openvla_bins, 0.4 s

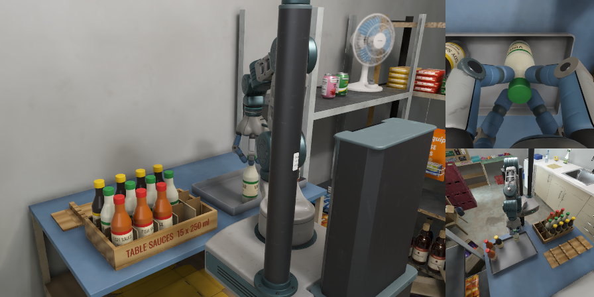R 101 37 1283, -1 95 32, -100 -4 8, 26, tips 0 -23 156, 23 0 156, 0 23 156, -23 0 156. Base. Camera 613, 1 -95 -32

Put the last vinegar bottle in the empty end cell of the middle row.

128 128 128 128 128 128 0 128 138 123 115 128 119 128 114 119 142 128 119 128 128 128
